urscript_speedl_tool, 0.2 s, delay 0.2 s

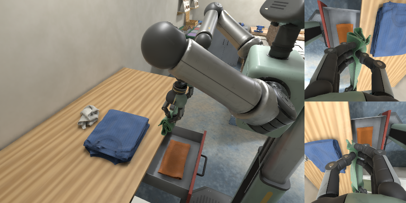R 184 514 831, -12 99 6, 91 13 -40, 3, tips 0 -7 143, 23 6 144, 0 13 147, -23 7 145. L 106 515 646, -12 99 5, -91 -13 40, 4, tips 0 9 143, 23 -7 145, 0 -13 147, -23 -7 145. Base. Camera 1635, 2 55 83, 100 -3 0

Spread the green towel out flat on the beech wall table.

speedl(in_tool([-0.009, 0.003, -0.003, 0.00, 0.00, 0.00]), a=5) # right
rq_move(255) # right
set_thumb([0.000, 0.000, 0.000]) # right
set_index([0.000, 0.000, 0.000]) # right
set_middle([0.000, 0.000, 0.000]) # right
set_ring([0.000, 0.000, 0.000]) # right
speedl(in_tool([0.009, -0.004, -0.001, 0.00, 0.00, 0.00]), a=5) # left
rq_move(255) # left
set_thumb([0.000, 0.000, 0.000]) # left
set_index([0.000, 0.000, 0.000]) # left
set_middle([0.000, 0.000, 0.000]) # left
set_ring([0.000, 0.000, 0.000]) # left
set_base([0.007, -0.023, 0.00])
